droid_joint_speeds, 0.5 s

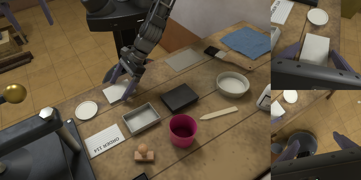R joints -73 10 -92 97 -9 77 -16, 431 -366 280, 0 0 -100, 0 -100 0, 110. L joints -3 56 16 91 6 18 -68, 591 -114 23, 21 -60 -77, -94 -33 0, 101. Torso joints 537. Camera 1120 -68 601, -66 3 -75, 16 98 -10

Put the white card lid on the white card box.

[0.00, 0.00, 0.00, 0.00, 0.00, 0.00, 0.00, 0.00, 0.01, 0.01, 0.01, 0.01, -0.01, -0.03, -0.02, 0.26, 0.000]
